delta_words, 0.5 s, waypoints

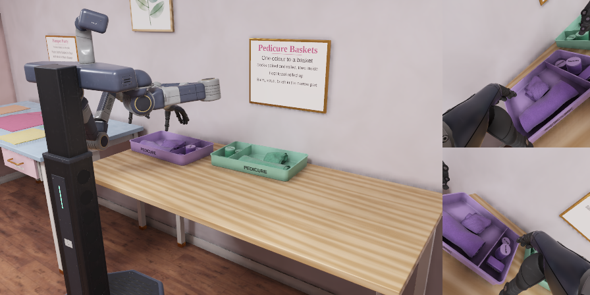R -246 541 1945, 2 100 9, 58 -8 81, 96, tips 15 -12 123, 21 106 124, 4 106 126, -13 107 122, -28 104 102. L -459 550 2125, 8 100 2, -73 7 -68, 96, tips 15 12 123, 21 -101 126, 4 -106 125, -12 -107 122, -27 -101 104. Base. Camera 751, -1 32 95, 100 2 0

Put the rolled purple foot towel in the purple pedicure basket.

R right 35 up 9 near 64 tipaway 1 cw 3 tipright 1t500500501i500499500m500500500r500500500l500500500 L left 15 up 10 near 37 tipaway 1 ccw 1 tipright 2t500500500i500496499m500500500r500500500l499497498 B500500500
